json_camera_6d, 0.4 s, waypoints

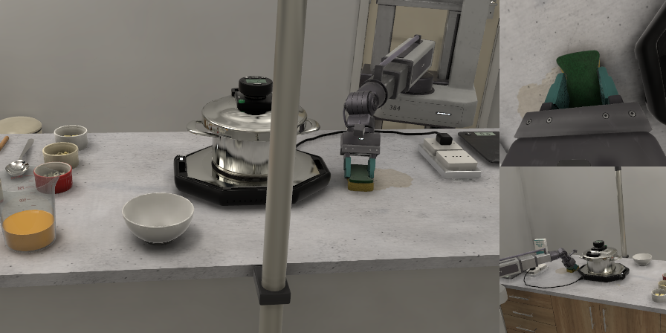R 281 19 1579, -6 99 -14, -100 -5 3, 48. Base. Camera 703, 4 -91 -42
{"arm": {"position": [0.281, 0.019, 1.579], "rotation": [-0.018, -0.139, -0.990, -0.998, -0.054, 0.026], "gripper": 0.048}, "base": [0.000, 0.000, 0.000]}

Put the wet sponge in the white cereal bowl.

{"arm": {"position": [0.282, -0.017, 1.562], "rotation": [-0.015, -0.136, -0.991, -0.998, -0.051, 0.022], "gripper": 0.047}, "base": [0.000, -0.001, 0.000]}
